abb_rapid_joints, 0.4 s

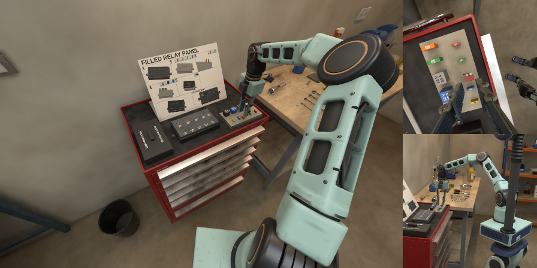R joints 26 51 45 75 144 -67 79, 632 -7 71, 2 1 -100, -85 -53 -2, 28. Torso joints 436. Camera -2 142 609, 65 6 -76, 9 -100 0
MoveAbsJ [26.2,51.3,44.5,74.8,144.1,-66.8,78.8], vmax, fine, tool0;
g_MoveTo 28.0;
Set_torso [436.0];

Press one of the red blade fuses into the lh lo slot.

MoveAbsJ [25.9,51.5,44.1,74.4,144.3,-67.1,79.9], vmax, fine, tool0;
